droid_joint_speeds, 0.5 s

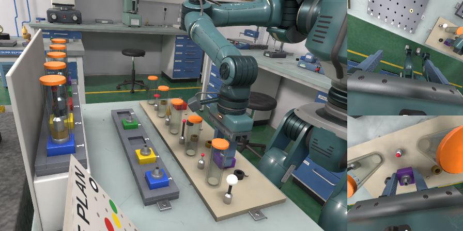R joints 84 21 -105 98 -98 74 -90, 420 -44 889, 0 0 -100, -20 -98 0, 40. L joints -26 130 41 116 126 -82 47, 370 250 1159, 0 0 -100, 0 -100 0, 110. Torso joints 440. Base. Camera 794 304 1213, -49 -76 -42, -86 51 8

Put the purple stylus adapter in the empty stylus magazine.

[0.10, 0.05, 0.06, 0.07, 0.09, 0.09, -0.01, 0.69, 0.01, 0.00, 0.00, 0.01, 0.00, 0.00, 0.00, 0.00, 0.000, 0.000, 0.000, 0.000]
